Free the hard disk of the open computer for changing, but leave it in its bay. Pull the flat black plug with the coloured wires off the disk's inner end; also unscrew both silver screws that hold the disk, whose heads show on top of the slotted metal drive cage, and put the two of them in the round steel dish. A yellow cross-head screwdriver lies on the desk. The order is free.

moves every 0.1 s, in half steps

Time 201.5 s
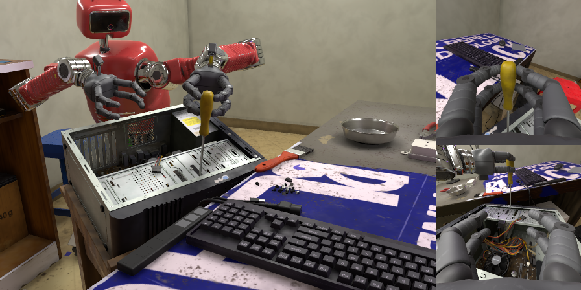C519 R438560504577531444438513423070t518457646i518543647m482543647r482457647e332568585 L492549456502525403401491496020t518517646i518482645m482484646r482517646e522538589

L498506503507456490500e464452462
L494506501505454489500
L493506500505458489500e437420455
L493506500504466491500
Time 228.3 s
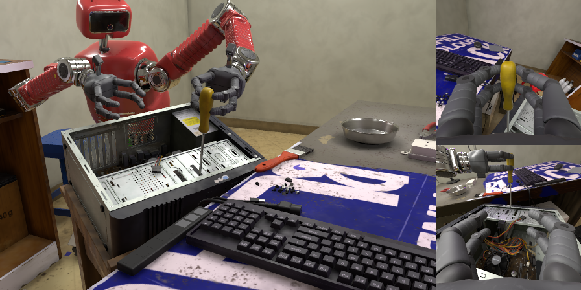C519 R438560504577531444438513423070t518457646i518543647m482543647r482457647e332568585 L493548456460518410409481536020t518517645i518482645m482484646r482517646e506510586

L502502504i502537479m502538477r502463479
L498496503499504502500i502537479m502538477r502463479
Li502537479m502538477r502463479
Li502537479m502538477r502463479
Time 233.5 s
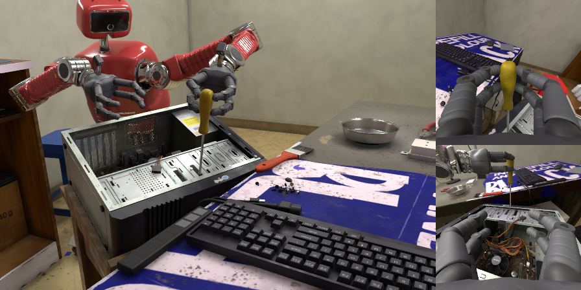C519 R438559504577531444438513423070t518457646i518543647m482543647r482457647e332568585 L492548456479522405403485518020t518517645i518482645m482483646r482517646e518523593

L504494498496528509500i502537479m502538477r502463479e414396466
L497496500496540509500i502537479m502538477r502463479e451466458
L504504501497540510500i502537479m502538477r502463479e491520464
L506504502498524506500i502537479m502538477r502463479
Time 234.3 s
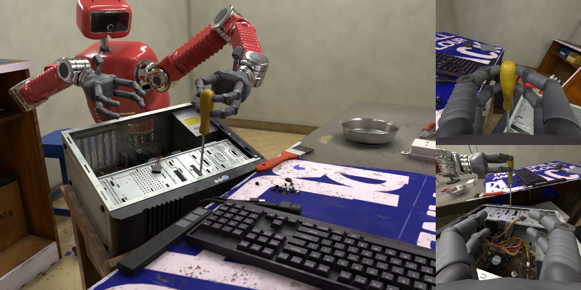C519 R438559504577531444438513423070t518457646i518543647m482543647r482457647e332568585 L493548456453517413412479543020t518517645i518482645m482483646r482517646e507514585

Li502537479m502538477r502463479
Li502537479m502538477r502463479
Li502537479m501538477r502463479
L498498503i502537479m501538477r502463479
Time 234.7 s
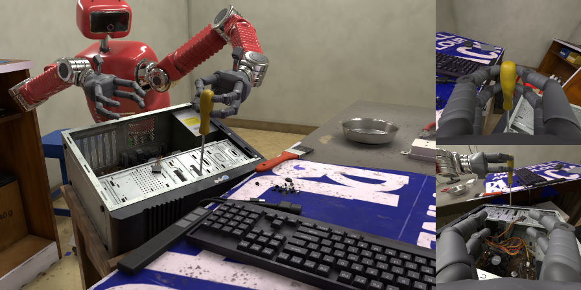C519 R438560504577531444438513423070t518457646i518543647m482543647r482457647e332568585 L493548456453517413412479543020t518517645i518482645m482483646r482517646e508514585

L499500504i501537479m501538477r501463479
L499502504i501537479m501538477r501463479
L499504504501494498500i501537479m501538477r501463479
L498504503502488497500i501537479m501538477r501463479
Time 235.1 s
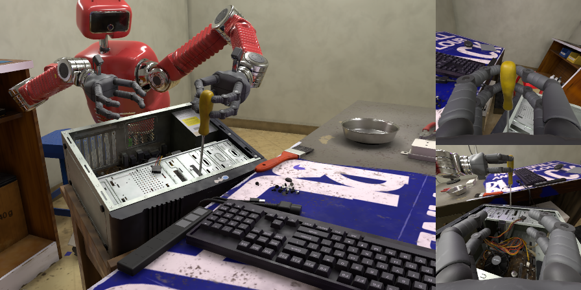C519 R438559504577531444438513423070t518457646i518543647m482543647r482457647e332568585 L492549456455517412412479542020t518517645i518482645m482483646r482517645e508514586

L498504503503482495500i501537479m501538477r501463479
L498504503503480495500i501537479m501538477r501463479e509496519
L498504503503478495500i501537479m501538477r501463479
L500504503502478494500i501537479m501538477r501463479
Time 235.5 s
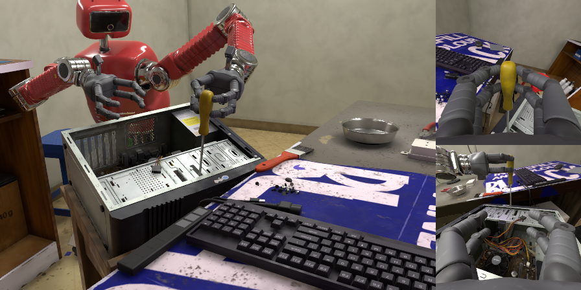C519 R438559504577531444438513423070t518457646i518543647m482543647r482457647e332568585 L492549456468519407406482529020t518517645i518482645m482483646r482517645e510513590

L499506504505478493500i501537479m501538477r501463479
L497508505506478495500i501537479m501538477r501463479
L492508504506478492500i501537479m501538477r501463479
L492508501506472492500i501537479m501538477r501463479
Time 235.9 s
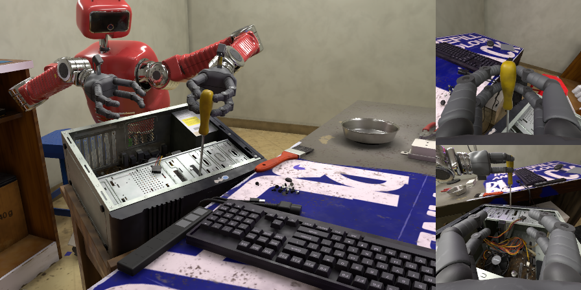C519 R438559504577531444438513423070t518457646i518543647m482543647r482457647e332568585 L492549457483523404402486514020t518517645i518482645m482483646r482517646e522532593

L493506500506466492500i501537479m501538477r501463479e511578471
L496506499506464492500i501537479m501538477r501463479e494538467
L499506502506462492500i501537479m501538477r501463479e485498470
L499506504507460490500i501537479m501538477r501463479e469448471
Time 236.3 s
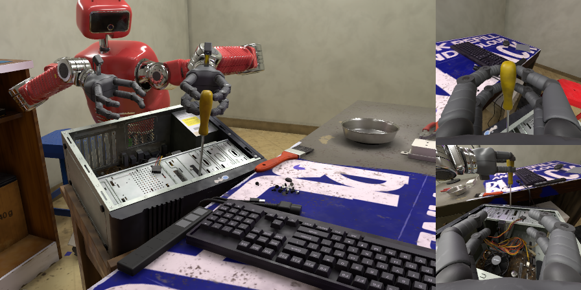C519 R438559504576531444438513423070t518457646i518543647m482543647r482457647e332568585 L492549457508526404401492489020t518517645i518482645m482483646r482517646e522541587

L496506502505458489500i501537479m501538477r501463479e447402467
L491506499507456487500
L491506499506464492500
L494506501505476493500
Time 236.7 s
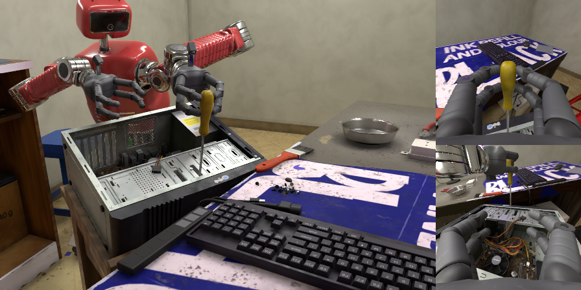C519 R438559504577531444438513423070t518457646i518543647m482543647r482457647e332568585 L491549456536527411407500462020t518517645i518482645m482483646r482517646e511523580

L500506503502486497500
hold
hold
L503500500
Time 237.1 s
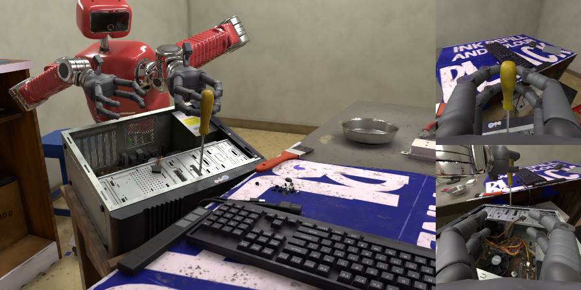C519 R438559504577531444438513423070t518457646i518543647m482543647r482457647e332568585 L492549457542527413410502457020t518517645i518482645m482483646r482517646e508521578

L503494500502504501500
L504492501499518504500
L507490505496534509500
L508492506495542514500
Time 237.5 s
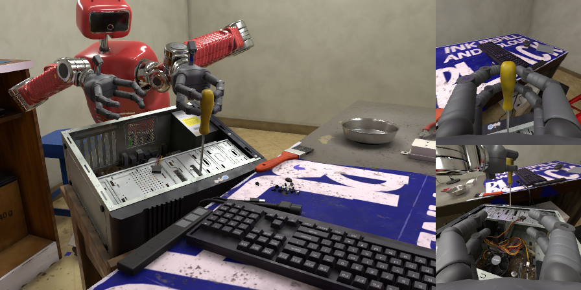C519 R438560504577531444438513423070t518457646i518543647m482543647r482457647e332568585 L492548456534528410407500464020t518517645i518482645m482483646r482517646e514526582

L505494503493542513500
L502494501494536508500
L502496501495528507500
L503496502498520506500
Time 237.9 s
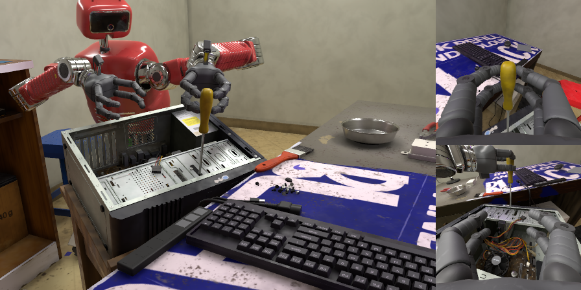C519 R438559504577531444438513423070t518457646i518543647m482543647r482457647e332568585 L492548456504526403401491493020t518517645i518482645m482483646r482517646e522537589

L503498502498518506500
L503496502497518505500
L503498502498518503500e501484513
L503498502499518504500
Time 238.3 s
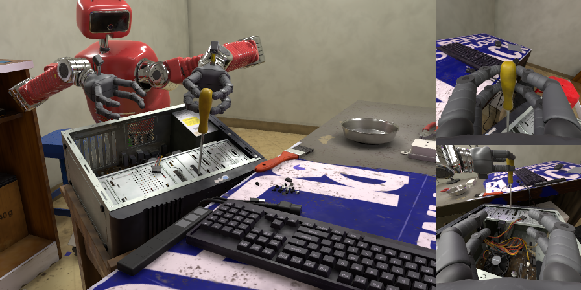C519 R438559504577531444438513423070t518457646i518543647m482543647r482457647e332568585 L492548457491524403401488506020t518517645i518482645m482483646r482517646e523536592

L503498502498520506500e480436510
L506498502498518506500
L509496501497518505500e424370490
L506492499495524507500
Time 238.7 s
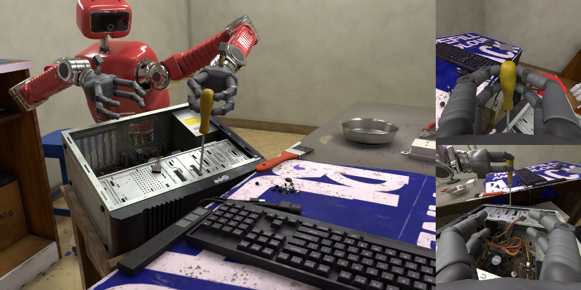C519 R438559504577531444438513423070t518457646i518543647m482543647r482457647e332568585 L493548456478522405403484519020t518517645i518482645m482483646r482517646e514517592

L501494498493536510500e434442458
L501500498495542511500e475504455
L507506500499530509500
L502500501
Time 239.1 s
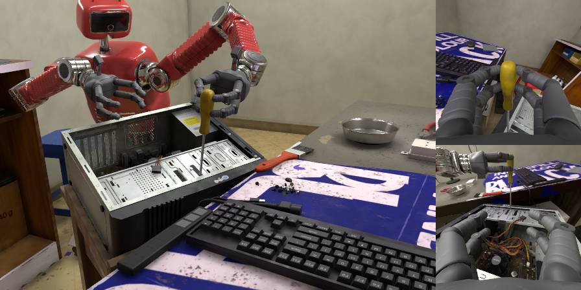C519 R438560504576531444438513423070t518457646i518543647m482543647r482457647e332568585 L493549456455517413412479542020t518517645i518482645m482483646r482517646e506512585

hold
L500498503
hold
hold
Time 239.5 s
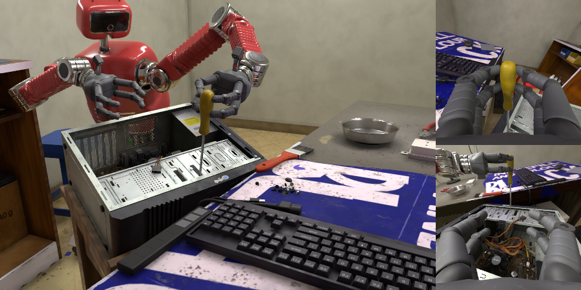C519 R438560504577531444438513423070t518457646i518543647m482543647r482457647e332568585 L493549456454517413412479543020t518517645i518482645m482483646r482517646e506512584

L500498503
L498502503
L498504503501496498500
L498504503500490497500
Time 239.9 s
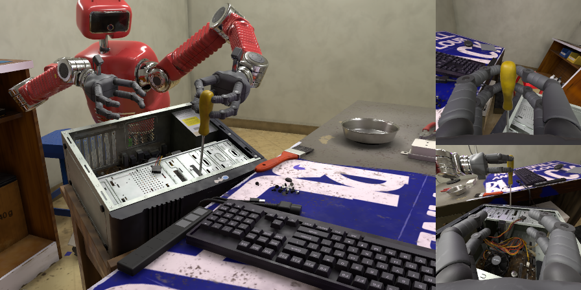C519 R438559504577531444438513423070t518457646i518543647m482543647r482457647e332568585 L492549456455517413412479542020t518517645i518482645m482483646r482517646e506512585

L499504504501486496500
L499504504503482495500e504490515
L498504503503480495500e502490514
L499504502503480495500
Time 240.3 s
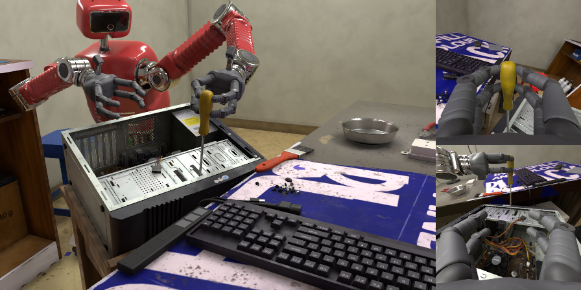C519 R438559504577531444438513423070t518457646i518543647m482543647r482457647e332568585 L492549456466519408407482531020t518517646i518482645m482483646r482517646e507510588

L503504502503480495500
L499508504506482495500
L494514508506484495500
L492510504505482493500e586658510
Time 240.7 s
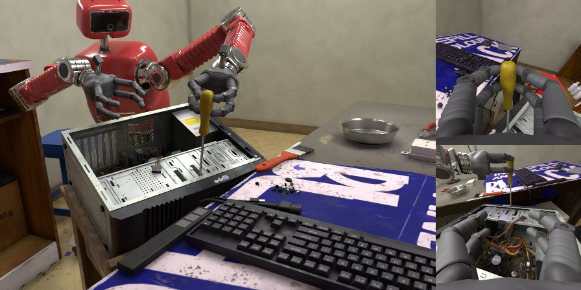C519 R438559504577531444438513423070t518457646i518543647m482543647r482457647e332568585 L492549457478522405403485519020t518517645i518482645m482484646r482517646e516520593

L493510500505472493500e557646489
L494508498507462490500e515582472
L496506499507460490500e498542469
L499506502505460489500e483496468
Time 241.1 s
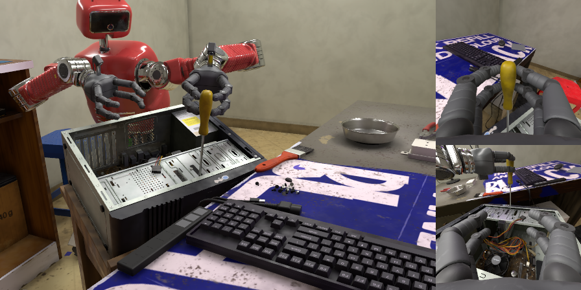C519 R438560504577531444438513423070t518457646i518543647m482543647r482457647e332568585 L492549457501526403401491496020t518517645i518482645m482483646r482517646e522539589

L499506502505458489500e464446467
L494506501505454489500e445412460
L493506500507456490500
L493504500506466492500
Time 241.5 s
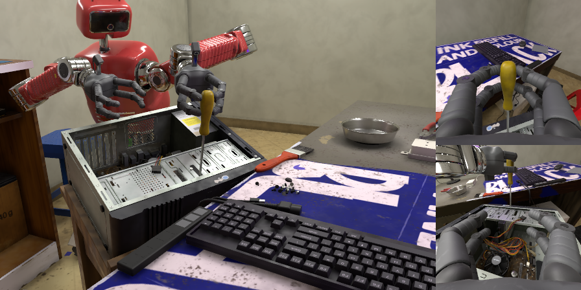C519 R438559504577531444438513423070t518457646i518543647m482543647r482457647e332567585 L492549457532527409406499466020t518517645i518482645m482483646r482517646e513525582

L496506502505478493500
L499506502502488497500
hold
hold
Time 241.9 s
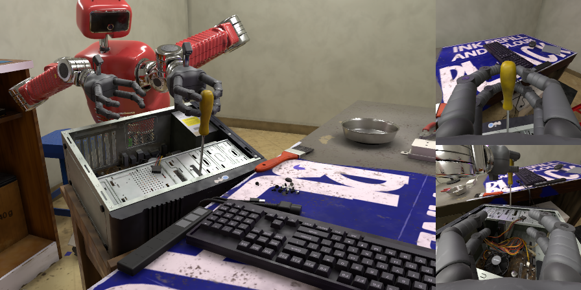C519 R438559504577531444438513423070t518457646i518543647m482543647r482457647e332568585 L491549456542527413410502457020t518517646i518482645m482483646r482517646e507521578

hold
L503490500
L506474495
L509448491
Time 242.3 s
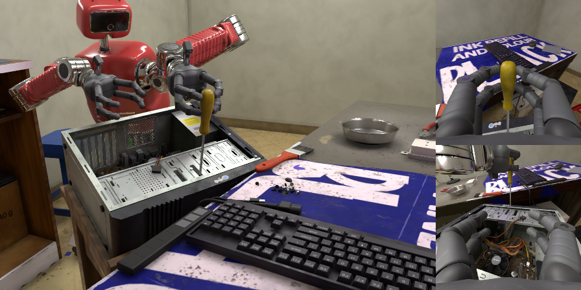C519 R438560504577531444438513423070t518457646i518543647m482543647r482457647e332568585 L492547456542528414410502457020t518517645i518482645m482483646r482517646e507520578

L513436495500504503500
L524446515502514504500
L534468534504522508500e566552552
L536482546504526508500
